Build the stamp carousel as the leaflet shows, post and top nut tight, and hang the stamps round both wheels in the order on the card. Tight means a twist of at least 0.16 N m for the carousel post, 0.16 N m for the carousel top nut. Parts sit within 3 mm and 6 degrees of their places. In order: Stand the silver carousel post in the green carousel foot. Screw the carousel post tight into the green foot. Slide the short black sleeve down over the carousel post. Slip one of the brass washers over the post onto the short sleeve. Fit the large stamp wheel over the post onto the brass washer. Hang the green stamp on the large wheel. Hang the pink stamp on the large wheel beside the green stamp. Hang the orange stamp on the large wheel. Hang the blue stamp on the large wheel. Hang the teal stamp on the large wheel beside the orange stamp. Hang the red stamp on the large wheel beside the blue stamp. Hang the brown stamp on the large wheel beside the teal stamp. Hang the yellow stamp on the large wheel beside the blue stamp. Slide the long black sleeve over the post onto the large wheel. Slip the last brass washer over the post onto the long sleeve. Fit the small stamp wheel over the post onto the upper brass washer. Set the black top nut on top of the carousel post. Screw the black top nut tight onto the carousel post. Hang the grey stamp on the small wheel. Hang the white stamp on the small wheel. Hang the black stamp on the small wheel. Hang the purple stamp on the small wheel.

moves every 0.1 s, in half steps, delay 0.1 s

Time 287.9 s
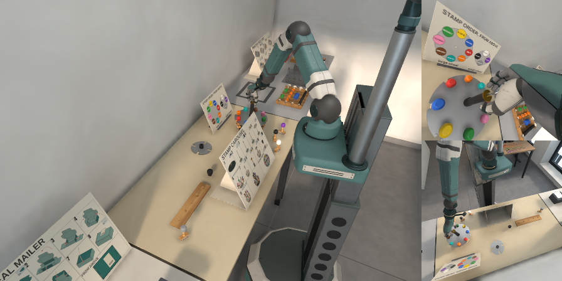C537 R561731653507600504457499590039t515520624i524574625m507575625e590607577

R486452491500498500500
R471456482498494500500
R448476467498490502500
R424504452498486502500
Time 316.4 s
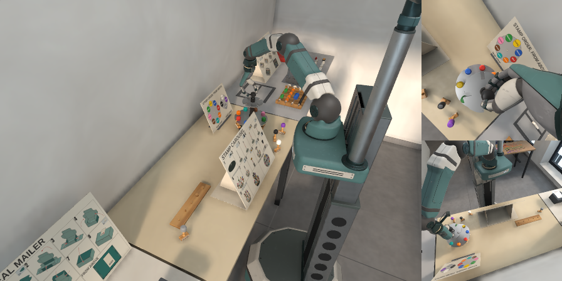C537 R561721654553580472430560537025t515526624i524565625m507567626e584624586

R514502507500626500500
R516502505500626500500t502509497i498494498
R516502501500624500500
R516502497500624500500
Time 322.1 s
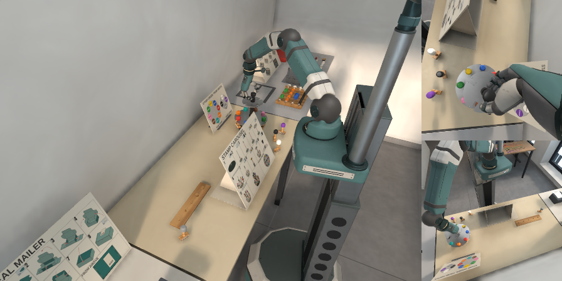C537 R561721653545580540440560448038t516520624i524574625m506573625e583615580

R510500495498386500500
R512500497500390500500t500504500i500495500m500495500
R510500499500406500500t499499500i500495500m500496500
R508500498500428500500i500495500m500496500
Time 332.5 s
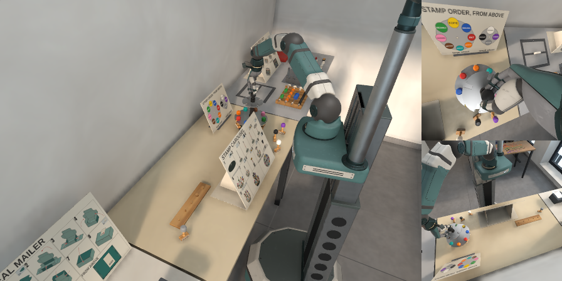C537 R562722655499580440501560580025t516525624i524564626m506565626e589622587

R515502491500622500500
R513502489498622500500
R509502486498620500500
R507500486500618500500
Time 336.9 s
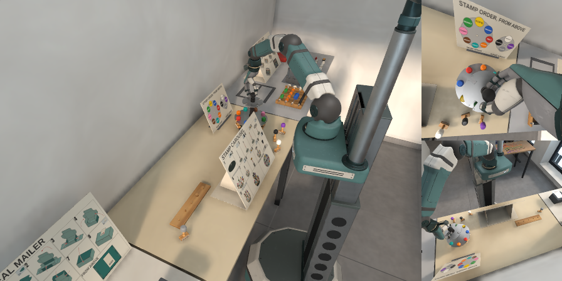C537 R561722654542580457444560557038t515520624i524573626m506574625e585625587

R493498488500376500500
R497500486500378500500
R501500486500380500500
R505500488500380500500
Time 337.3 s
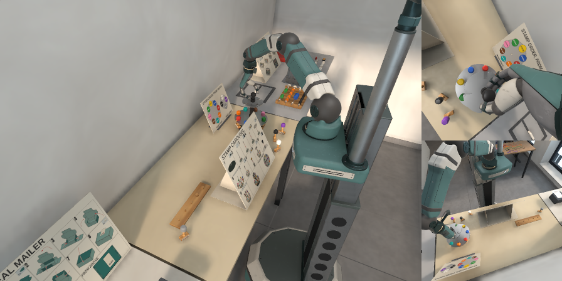C537 R561722653559580511421560485038t515520624i524573626m506574625e583620583

R505500488500380500500
R507500490500382500500
R510498493500384500500t500506500i500493499m500495500
R512498495500386500500
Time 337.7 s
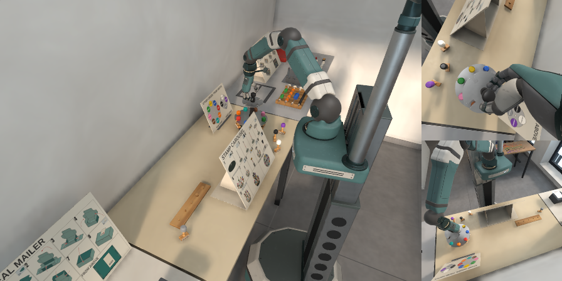C537 R561722653536580549452560437038t515520624i524573626m506573625e583614579

R512500497498390500500t500505500i500494500m500495500
R510500497498406500500t500499500i500496500m500495500
R506500498500426500500i500495500m500495500
R502502500500458500500i500497500m500501500
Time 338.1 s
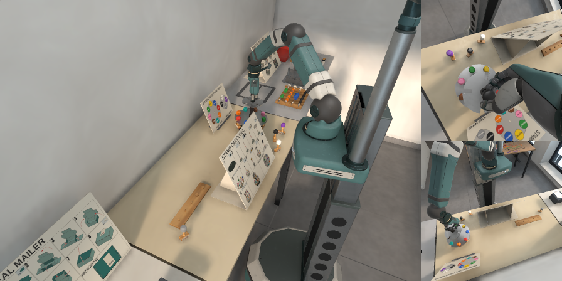C537 R562722652496580560506560420028t516523625i524565626m506567626e586610577

Rt500506499i499499499m500500499
R500500502t500511498i499498499m500498499
R500500500500506500500t500513497i499496498m500495498
R498500500500530500500
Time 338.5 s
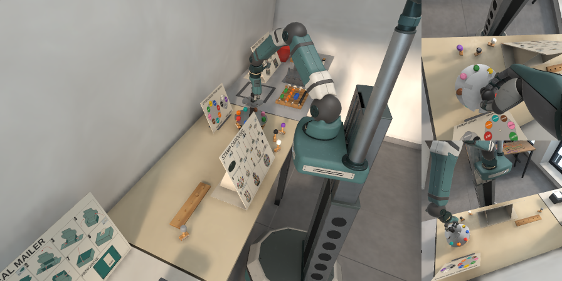C537 R562722652489580559515560422026t515525624i524565625m506567625e586609577

R494500500500560500500t501510498i499495499
R490500501500586500500
R490502503500604500500
R490500505500612500500
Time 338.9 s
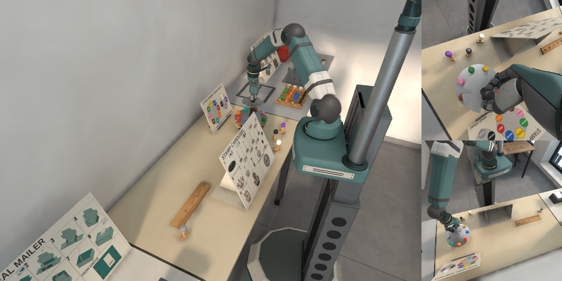C537 R562722652516580558479560423026t514525624i524565625m507567625e584612579

R490502507500616500500
R493502510500616500500
R495502512500618500500
R499502514500620500500
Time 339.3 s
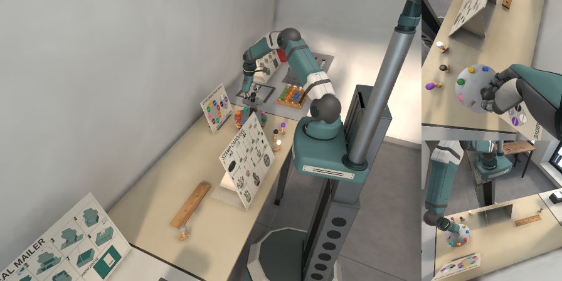C537 R561722653553580528429560463026t514525624i523565625m507567625e582619582

R501502514500622500500t504510498m499494499
R505502514500622500500
R509502513502624500500
R511502511502624500500
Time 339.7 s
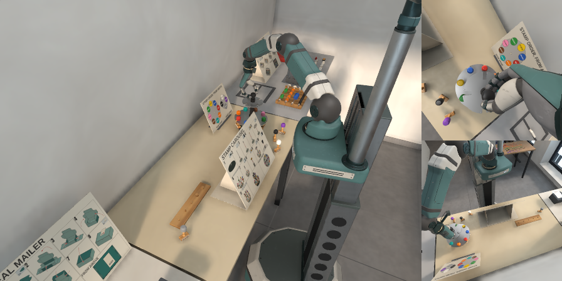C537 R561722654556580477426560529025t516525624i523565625m506567625e584625586

R514502509500624500500
R516502505500624500500
R518502501500624500500
R516502497500624500500
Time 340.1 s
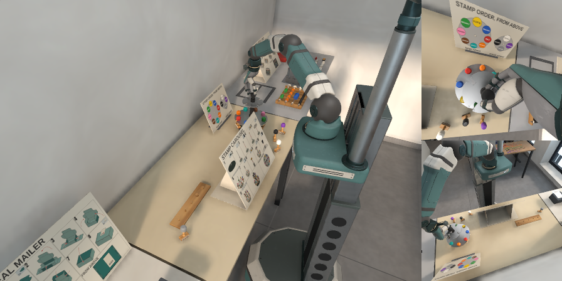C537 R561722654512580441484560578025t516525624i523565625m506566625e588624587

R514502495500622500500t500510498
R514502493500622500500
R513502489500620500500
R511502487500618500500
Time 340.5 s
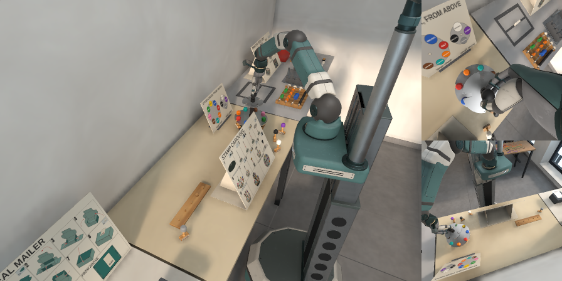C537 R562722654468580449542560568025t516525624i523565625m506566625e592618585

R509502486500616500500
R505502484498616500500
R503502484498614500500
R499502486498612500500
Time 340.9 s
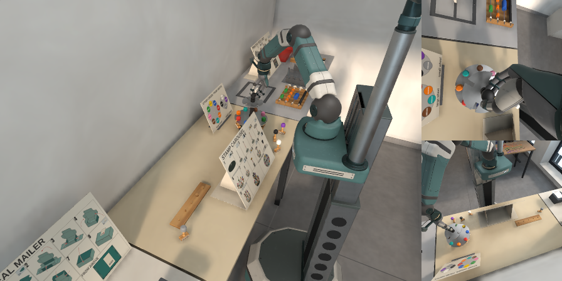C537 R563722654441580489578560515025t516525624i524565625m506566625e592611581

R497502486500610500500
R495502486500610500500
R493502488500606500500
R492502492498592500500
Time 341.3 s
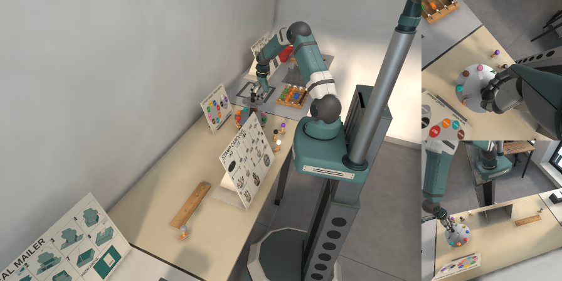C537 R563722653450580534566561456025t516525624i523565625m506566625e590608578

R492500494498572500500
R496502498498542500500
hold
R500500500500502500500
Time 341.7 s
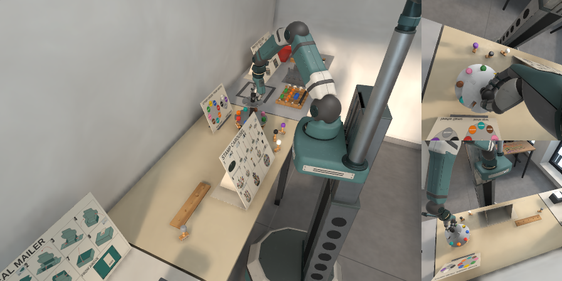C537 R562722652469580551542560432025t516525624i523565625m506566625e588609578

hold
Rt500508498i500496499m500496498
Rt500503500i500499500m500499500
Rt500499500i500501500m500501500
Rt500497500i500503500m500504500
Rt500495500i500505500m500506500
Rt500494500i500508500m500506500
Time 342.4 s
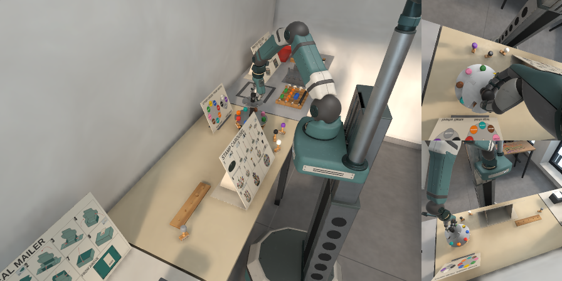C537 R562722652468580551542560432030t515522624i524567626m506568625e588609578

Rt500497500i500506500
Rt500501500i500503500m501502500
R500500500500496500500t500502500
R502500502500474500500
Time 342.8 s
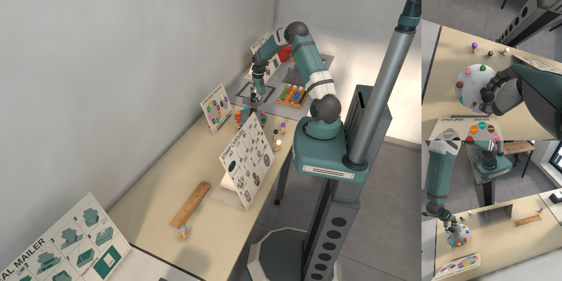C537 R562722652468580551542560432039t515519624i524573626m506573625e588609578

R506500504500448500500
R508500506500422500500
R508500508500406500500
R503500510500400500500
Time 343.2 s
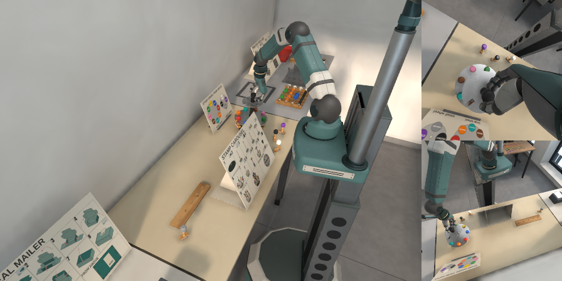C537 R563722653451580534566560454038t515520624i524573626m507573625e590609579

R501500510500398500500
R499500510500396500500
R499500510500396500500
R497500512502394500500
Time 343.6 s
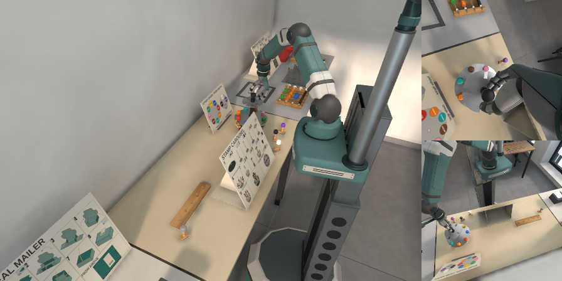C537 R563722653440580492579560510038t515520624i524573626m507573625e592613582

R495500510502394500500
R491500510500392500500
R490500507500390500500t500505500i500494500m500495500
R490500505500388500500
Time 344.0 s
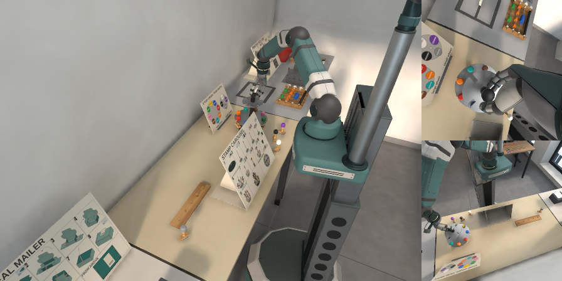C537 R562722654462580453551560561038t515521624i524573626m507573625e591618585

R490500503500392500500t500505500i500494500m500495500
R492500502500406500500t500505500i500494500m500495500
R492500500500424500500t500505499i500497499m500497499
R494500498500456500500t500514496i499493498m500494497
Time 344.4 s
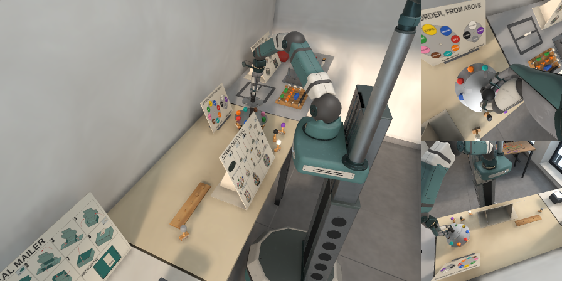C537 R562722654502580440498560580028t516525625i524567626m507568626e589623587

R498500498500484500500t501523493i498490497m499491496
Rt501523493i498489497m499489496
Rt501524492i498488496m499488496
Rt501521493i499489496m500489496
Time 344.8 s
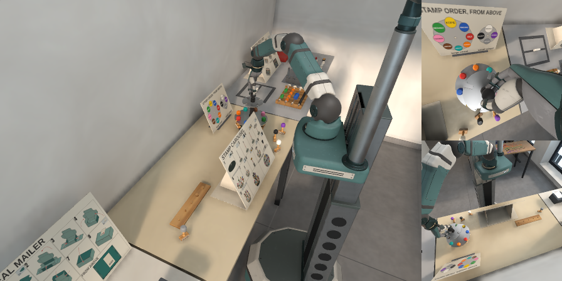C537 R562722654509580440488560579025t516527624i524566625m506567625e589624587

R500502498500504500500m500490496
R504502498500526500500t501519494i499490497
R508502500500554500500t501521493
R510500499500578500500t501524492i498489497m500488496
R510500497500590500500t502527490i498487496m500487496
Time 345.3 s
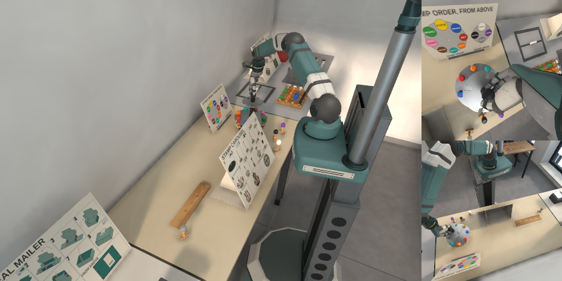C537 R562722654494580440508560579025t516527624i524565625m506567624e590622587

R510502495500596500500t502528489i498486495m500486495
R510502495500596500500t502525491i498488496m500488496
R508502492500596500500t502528490i497486496m500486495
R508500492500594500500
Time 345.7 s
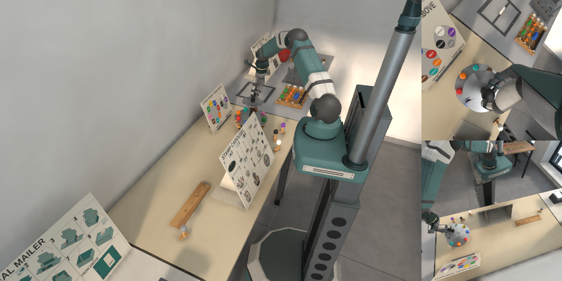C537 R562722654458580457555560558024t516527624i524565625m506567625e592616584

R507500490500594500500
R505502490500592500500i498486495m499487495
R503500490500590500500
R501502488500590500500
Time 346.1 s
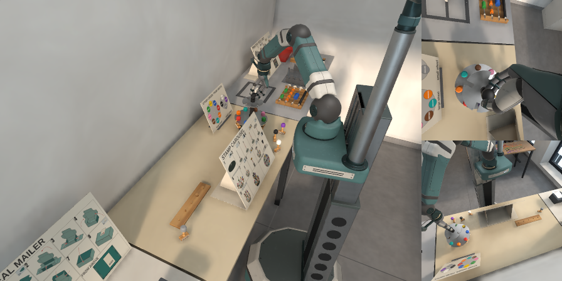C537 R563722654440580491579560512024t514527624i524564625m506567625e592611581

R501502488500590500500
R499502488500590500500t507529489i497488495
R493502488498588500500
R493502490498586500500t512528490
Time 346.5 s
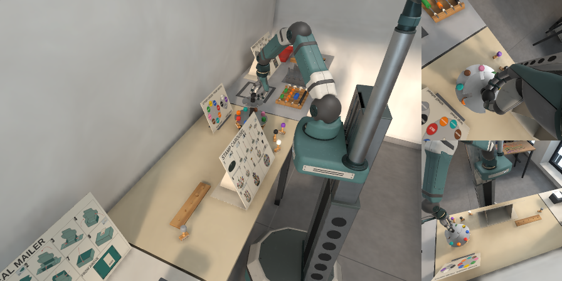C537 R563722653447580529570561463022t508528623i524564625m506565624e590609578

R492502492498578500500
R494502494498564500500t515526490i498486495
R496502498498540500500
hold
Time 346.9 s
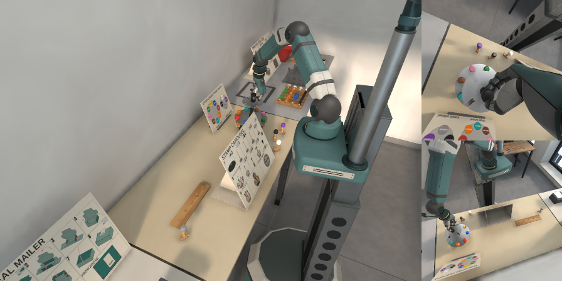C537 R562722652466579551544561434020t507530622i524565625m506565624e588608577

Rt516525491i497485495
hold
R502504502t513519494i497488496m500492497
Rt505507499i499496499m500497499
Rt500499500i500501500m500501500
Rt500497500i500503500m500503500
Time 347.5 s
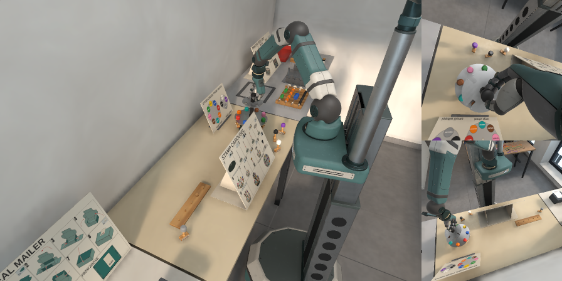C537 R562722652468579552542561432022t507529622i525566625m506566624e588608577

Rt501496500i500505500m500505500
Rt506490501i500509500m500510500
Rt509490502i499507500m500507501
Rt509492502
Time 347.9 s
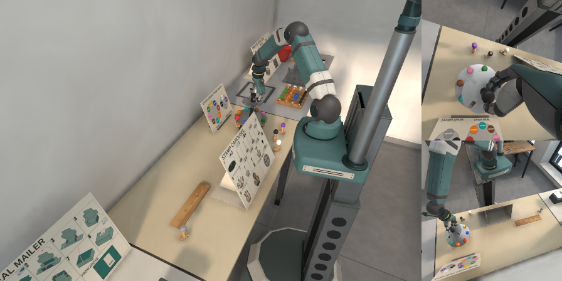C537 R562722653469580551542560432040t511519623i525574625m506574625e588609578

R498498500t504498501
Rt501501500
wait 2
R500492500
R500482500
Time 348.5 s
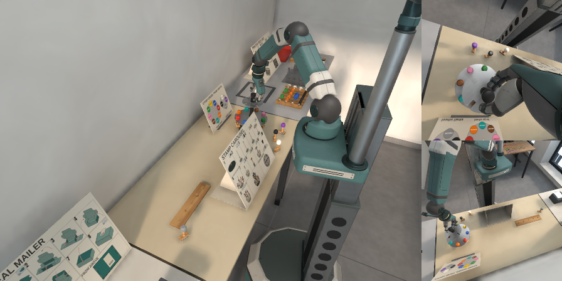C537 R562722652468580551542560432043t515517624i524575625m506575625e588609578

R500464500
R498452500500498500500i500501500m500501500
R490444499502492500500
R478446493502484500500
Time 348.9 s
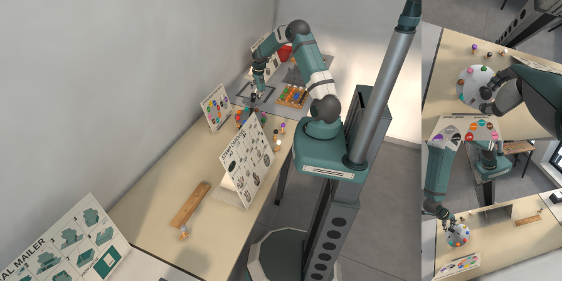C537 R562714653468580551543560433043t515518624i524576625m506576625e589604574

R457458474506468502500
R443474449508452502500
R434492418510436503500
R429502398512426501500
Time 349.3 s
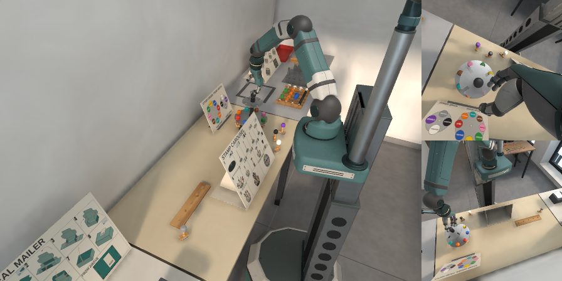C537 R552707645454577544557564449044t515518624i524576625m506576625e587597566

R428510384512422501500
R428514380512420501500
R430518378514420501500
R432520378514422501500
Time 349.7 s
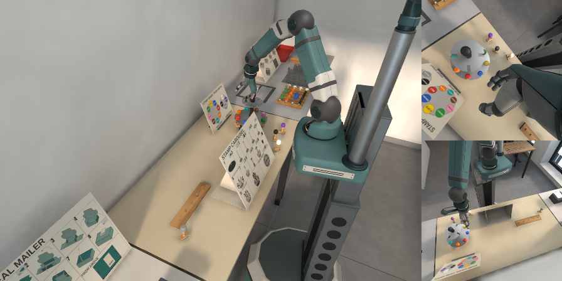C537 R537709621435574520574567492044t515518624i524576625m506576625e584590554

R432522376514420501500
R433524374514420499500
R431524372516418499500
R429524372516418501500
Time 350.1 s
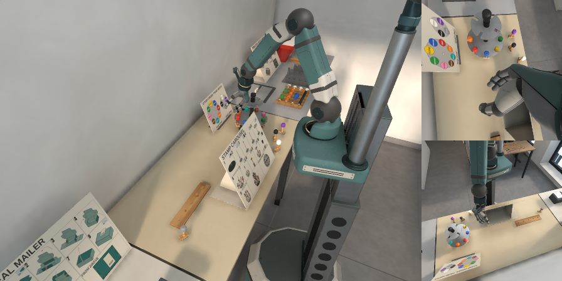C537 R524714595433573489564565540044t515518624i524576625m506576625e580588545

R429526372518416501500
R429528370518416501500
R429528368518416501500
R429528364518416503500
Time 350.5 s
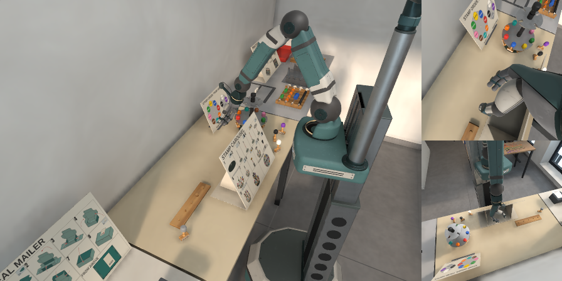C537 R509720565451577459523557579044t515518624i524576625m506576625e572589538

R429528364520416503500
R431530362520416505500
R431530360522418507500
R433530358522418507500
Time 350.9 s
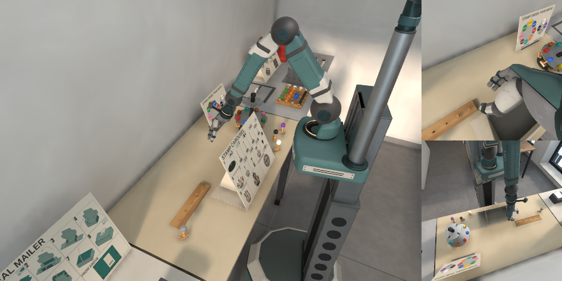C537 R498725541473582449477546586044t515518624i524576625m506576625e561594529

R434532356522418507500
R435534356522420509500
R438536354523420511500
R442536353523422511500
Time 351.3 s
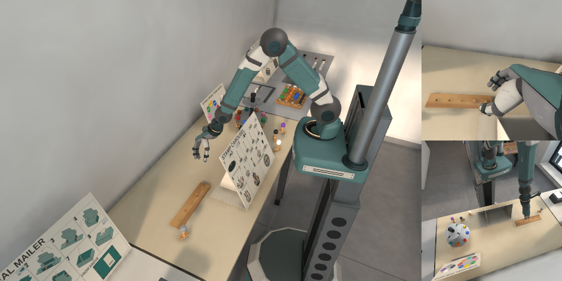C537 R487732514498589455430531565044t515518624i524576625m506576625e551601516

R446538353523424513500
R448540353523424515500
R454544353523426517500
R460548354523428517500
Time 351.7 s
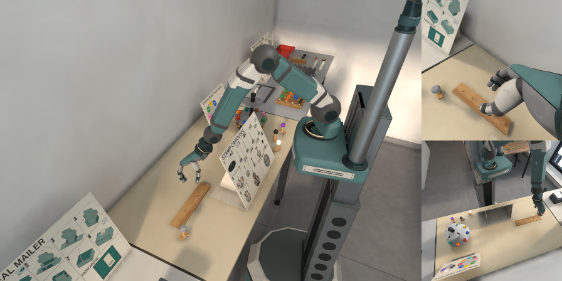C537 R476740486509596474403515521044t515518624i524576625m506576625e543612502

R469552362523432519500
R481556373523436519500
R495556400517450517500
R506550428513464513500
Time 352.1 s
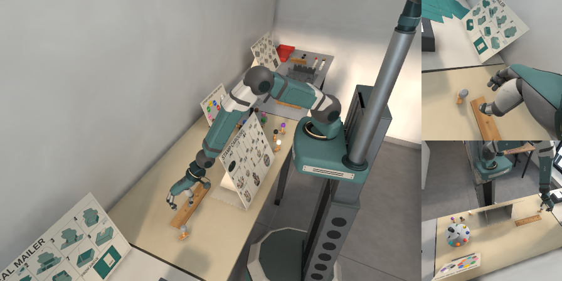C537 R471751461505600495403503476044t515518624i524576625m506576625e539624488

R512536461508478508500
R511520483
R508508494500498502500
hold
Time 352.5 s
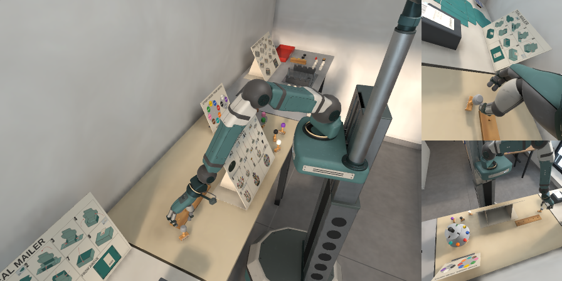C537 R472757454500600500407500463044t515518624i524576625m506576625e539629484

hold
R500500498500500500500
hold
R500500500
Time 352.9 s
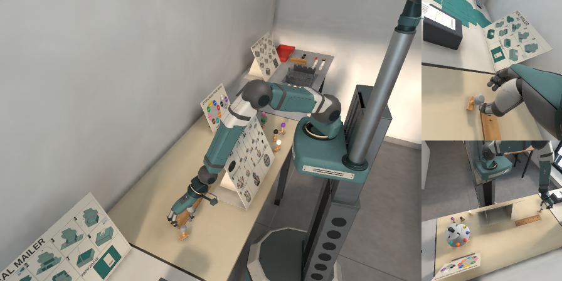C537 R473758453500600500407500463044t515518624i524576625m506576625e539629484

R500500502
hold
R500500502
hold
hold
R498500502
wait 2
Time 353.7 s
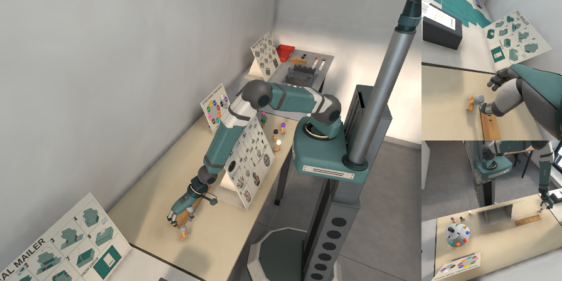C537 R472758454500600500407500463044t515518624i524576625m506576625e539629485

hold
R502506498
R502516498
R500528500
R498534500
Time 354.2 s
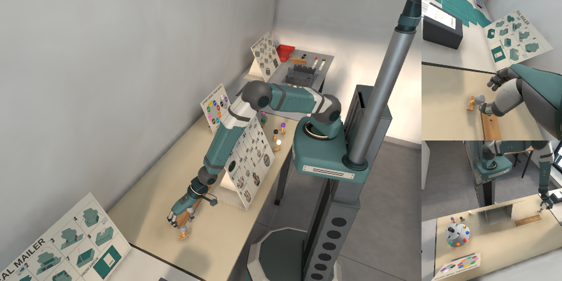C537 R473760454500600500407500463044t515518624i524576625m506576625e538631484

R498536500
R500534500t500505500i500495500m500495500
R502526500
R500514500m500495500
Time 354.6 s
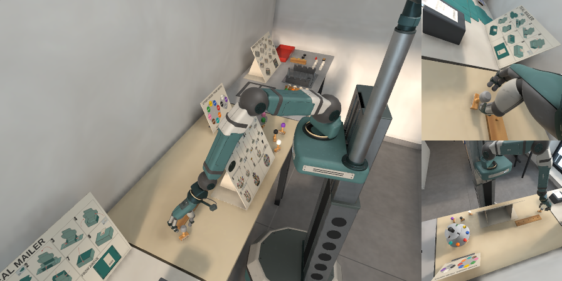C537 R472767454500600500407500463039t515520624i524573625m506574625e536637483

Rt500503500i500496500m500495500
Rt500503500i500496500m500495500
Rt500503500i500496500m500495500
Rt500503500i500496500m500495500
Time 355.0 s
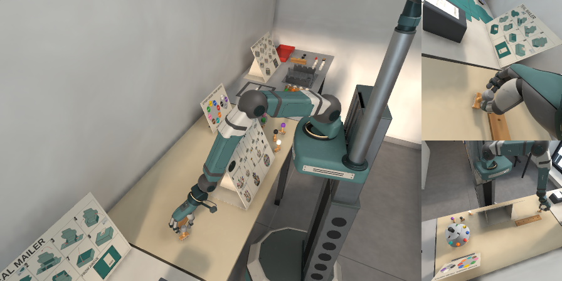C537 R472768454500600500407500463029t516524624i524568625m506567625e536638483

Rt499503500i500496500m500495500
Rt499503500i500496500m500495500
Rt500501500i500496500m501500500
Rt500499500i500496500
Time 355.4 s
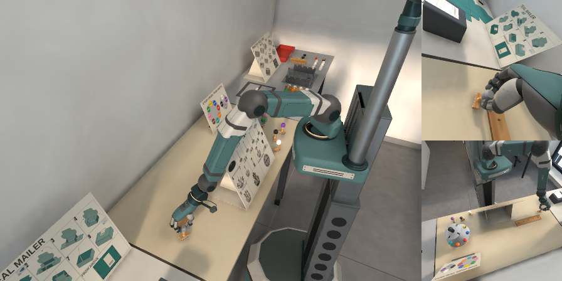C537 R472768454500600500407500463022t515526624i524564625m506563626e536638483

Rt500501500i499500500m500499499
Rt500505499i499499499m500496499
Rt501510498i499498499m500495498
Rt501509498i500497499m500496499
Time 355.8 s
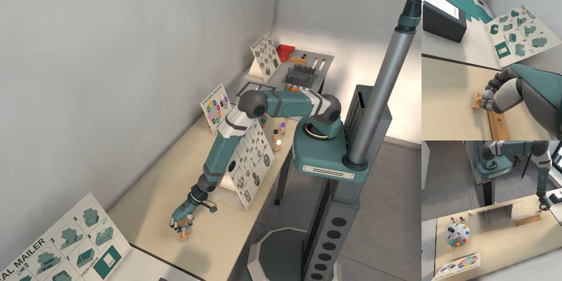C537 R472768454500600500407500463022t515526624i523563625m507563625e536638483

hold
Rt500507499
Rm499495498
hold
